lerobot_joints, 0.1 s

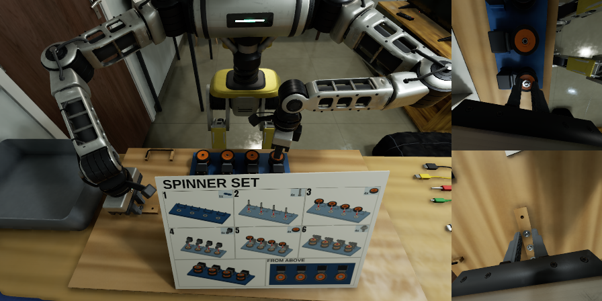R joints 77 54 -98 87 83 -72 -55, 473 -312 40, 0 0 -100, 100 0 0, 22. L joints 73 37 -94 127 -109 86 167, 301 98 83, 0 -1 -100, -97 25 0, 19. Torso joints 413. Base. Camera 701 -24 593, -62 -6 -78, -5 100 -4
{"right_j1.pos": 77.2, "right_j2.pos": 53.8, "right_j3.pos": -97.8, "right_j4.pos": 86.8, "right_j5.pos": 83.0, "right_j6.pos": -71.6, "right_j7.pos": -55.2, "right_grip.pos": 20, "left_j1.pos": 73.5, "left_j2.pos": 37.2, "left_j3.pos": -94.2, "left_j4.pos": 127.4, "left_j5.pos": -109.1, "left_j6.pos": 86.5, "left_j7.pos": 166.5, "left_grip.pos": 17, "t1.pos": 413.3, "forward.pos": 0.0, "left.pos": 0.0, "turn_left.pos": 0.0}

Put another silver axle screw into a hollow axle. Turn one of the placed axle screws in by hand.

{"right_j1.pos": 77.1, "right_j2.pos": 53.7, "right_j3.pos": -97.7, "right_j4.pos": 86.7, "right_j5.pos": 82.9, "right_j6.pos": -71.5, "right_j7.pos": -55.3, "right_grip.pos": 20, "left_j1.pos": 73.3, "left_j2.pos": 37.3, "left_j3.pos": -94.4, "left_j4.pos": 127.3, "left_j5.pos": -109.3, "left_j6.pos": 86.4, "left_j7.pos": 166.4, "left_grip.pos": 17, "t1.pos": 413.3, "forward.pos": 0.0, "left.pos": 0.0, "turn_left.pos": 0.0}
